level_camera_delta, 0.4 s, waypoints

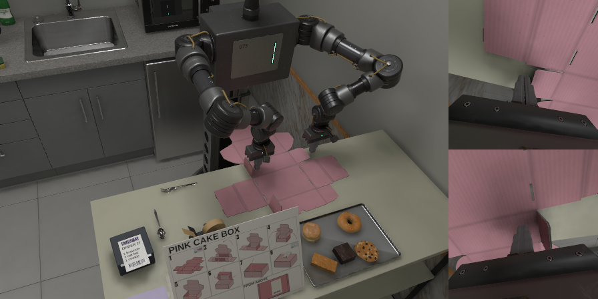R 193 1160 1043, 0 100 1, -92 0 -40, 0. L 443 1159 1151, 0 100 0, -92 0 -40, 0. Base. Camera 1194, 3 71 70, 100 -5 0

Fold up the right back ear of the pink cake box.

R501520500500500500500 L498523498500500500505 B500500500
